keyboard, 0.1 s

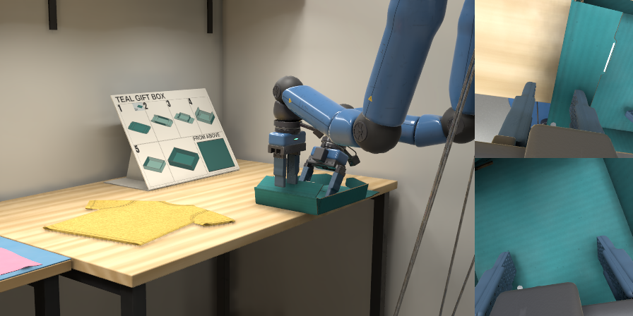R 212 394 1783, -36 88 -32, -66 0 75, 93. L 124 336 1662, -1 100 1, 64 0 77, 41. Base. Camera 414, 0 17 99, 100 0 0

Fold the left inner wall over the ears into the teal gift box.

L> d2 f5 w2 x3
